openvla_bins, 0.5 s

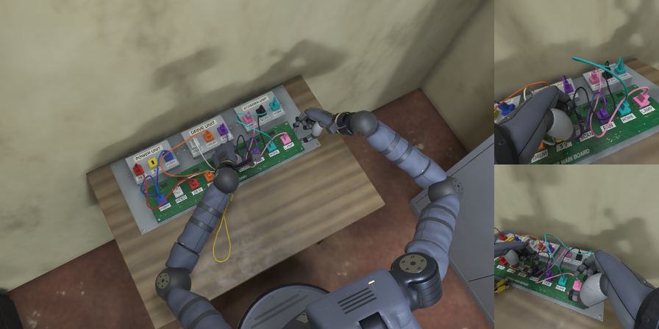R 160 -93 1464, -51 53 68, -47 -83 29, 14, tips 15 27 124, 15 67 125, 7 44 74, -10 40 66, -21 39 60. L -25 -25 1528, 36 13 93, 47 83 -29, 11, tips 15 -28 125, 15 -65 125, 6 -44 74, -10 -40 66, -22 -39 59. Base. Camera 1489, 3 -35 -94

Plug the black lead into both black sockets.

128 128 128 128 128 128 38 128 128 128 128 128 128 128 128 128 128 128 128 128 128 128 127 125 128 129 129 126 7 129 123 127 129 131 128 128 128 128 128 128 128 128 128 128 128 128 128
